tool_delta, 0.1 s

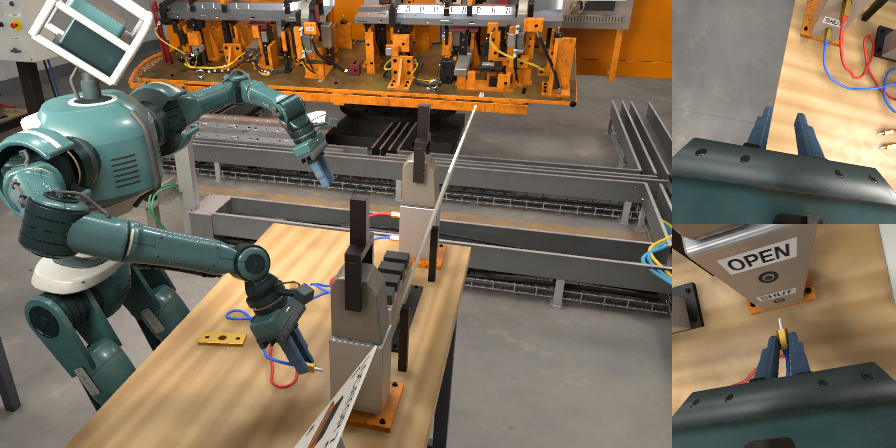R -67 679 868, 42 90 -14, -30 -1 -95, 15. L -32 584 1514, 43 89 -13, -30 1 -95, 32. Base. Camera 739, -1 43 90, 100 2 0

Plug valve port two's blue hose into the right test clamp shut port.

R506500508500500499485 L500500500 B500500500
